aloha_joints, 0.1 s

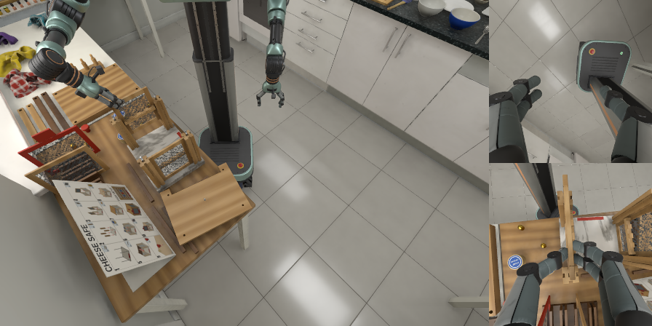R joints -8 51 110 79 -100 -19, 331 -324 1078, -22 43 -88, 80 59 9, 1, tips 0 -10 145, 12 9 146, -12 8 147. L joints -48 12 108 10 -59 94, 113 289 830, 1 0 -100, 0 -100 0, 90, tips 0 54 145, 12 -53 147, -12 -53 147. Torso joints 933. Base. Camera 1003 168 1734, -51 -1 -86, 1 100 -2
[-0.844, 0.211, 1.882, 0.168, -1.026, 1.643, 0.71, 0.000, 0.054, 0.145, 0.012, -0.053, 0.147, -0.012, -0.053, 0.147, -0.141, 0.884, 1.921, 1.373, -1.740, -0.326, 0.01, 0.000, -0.010, 0.145, 0.012, 0.009, 0.146, -0.012, 0.008, 0.147, 0.933, 0.000, 0.000, 0.000]

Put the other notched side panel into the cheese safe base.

[-0.843, 0.210, 1.882, 0.168, -1.026, 1.643, 0.71, 0.000, 0.054, 0.146, 0.012, -0.053, 0.147, -0.012, -0.053, 0.147, -0.144, 0.793, 1.856, 1.270, -1.749, -0.398, 0.00, 0.000, 0.014, 0.133, 0.012, -0.009, 0.137, -0.012, -0.012, 0.137, 0.933, 0.000, 0.000, 0.000]
